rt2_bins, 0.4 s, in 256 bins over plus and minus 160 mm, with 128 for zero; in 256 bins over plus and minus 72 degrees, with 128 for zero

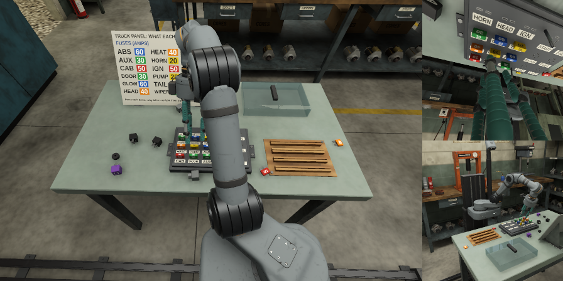R 426 244 107, -45 1 -89, 77 -51 -40, 46. Base. Head 2 54. Camera 13 171 646, 59 2 -81, 3 -100 0

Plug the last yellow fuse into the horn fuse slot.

0 96 86 132 112 107 76 164 128 128 128 128 128
